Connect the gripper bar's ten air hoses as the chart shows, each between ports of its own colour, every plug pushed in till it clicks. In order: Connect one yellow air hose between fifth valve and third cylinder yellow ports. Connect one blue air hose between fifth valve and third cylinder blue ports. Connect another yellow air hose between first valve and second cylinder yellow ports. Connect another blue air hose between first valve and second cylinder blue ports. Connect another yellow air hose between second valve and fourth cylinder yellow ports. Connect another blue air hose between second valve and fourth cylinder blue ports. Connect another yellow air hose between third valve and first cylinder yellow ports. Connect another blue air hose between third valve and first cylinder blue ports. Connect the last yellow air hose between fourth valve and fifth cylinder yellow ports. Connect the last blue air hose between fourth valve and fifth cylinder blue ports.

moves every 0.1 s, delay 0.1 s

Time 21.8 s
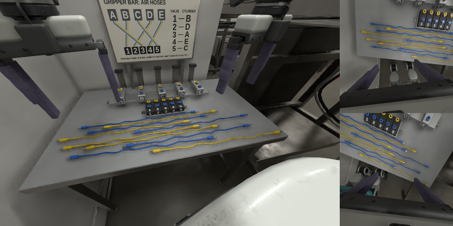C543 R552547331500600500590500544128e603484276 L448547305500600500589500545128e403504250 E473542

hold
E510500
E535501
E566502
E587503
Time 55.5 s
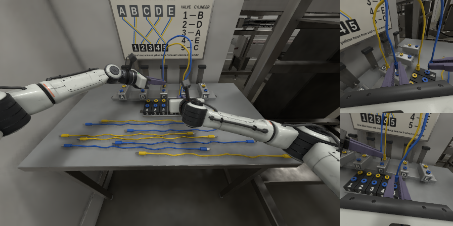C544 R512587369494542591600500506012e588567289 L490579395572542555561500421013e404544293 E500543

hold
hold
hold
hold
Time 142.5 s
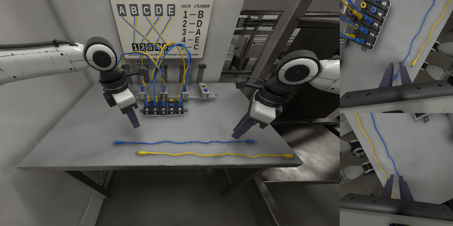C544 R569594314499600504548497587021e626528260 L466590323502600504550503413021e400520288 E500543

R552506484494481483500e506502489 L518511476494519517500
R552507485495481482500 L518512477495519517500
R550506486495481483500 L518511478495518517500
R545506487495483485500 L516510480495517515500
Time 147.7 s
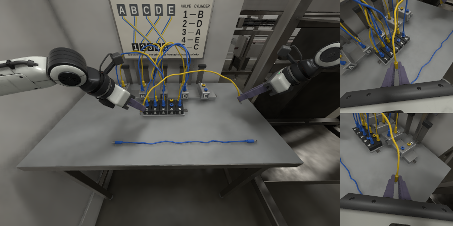C543 R580579361462577551578497562013e629532256 L472579343536577553581502442013e380528274 E500543

R483495532514518510500 L524495517514485490500
R480494533516516510500 L527495519516485491500
R478495533516514508500 L528496518516486492500
R477496532515512507500 L528498517515487493500e533515528
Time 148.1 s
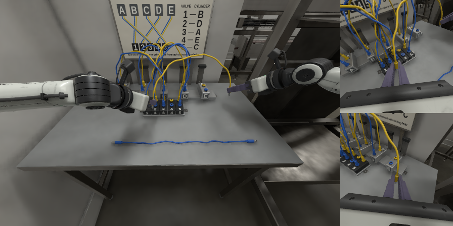C544 R571576376469558575592499539013e627534259 L483577350530558575592501462013e389533283 E500543

R474498532513512505500e485506526 L528503516513486495500
R471499535510514503500e477510536 L528508515511485496500
R471499536508515502500 L526513516508485497500
R475501534505514501500 L522516519504486499500
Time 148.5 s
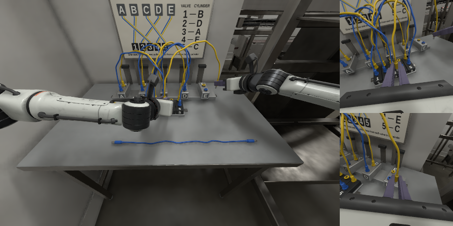C543 R560576389479546587597500523013e621537269 L494580356518544588598500480013e405538293 E500543

R481502531502511500500 L516514525501490500500
R488502528501507500500 L509509532500495500500
R494502524 L504505536500498500500
R498502520 L503503534e509498502
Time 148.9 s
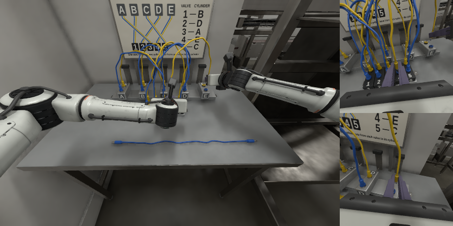C544 R553577403491543590600501510013e606542284 L501585370505542590600500494013e424545299 E500543

R499501515 L501501528
R500500510 L500500520
R500500505e496496503 L499501511
R500500502 L500500504
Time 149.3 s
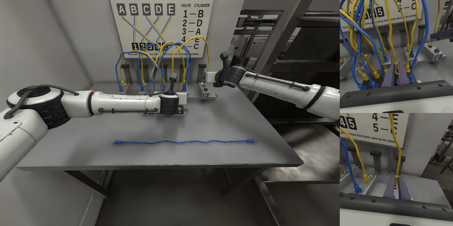C544 R553577408491543590600500510013e603542287 L501586379506542590600500494013e426545300 E500543

hold
hold
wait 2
R500504500 L499503501
R500508500 L499507501
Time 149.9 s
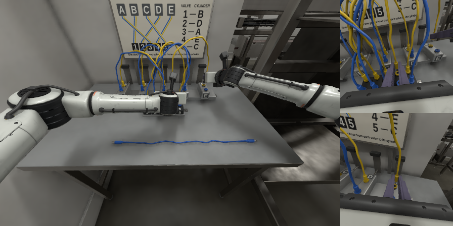C544 R552577408491542590600500510013e602542287 L501586380506542590600500494013e426545300 E500543

R499510500 L499510501
R499510500 L500510501
R500509500500501500500 L501509500
R501509500 L501509500
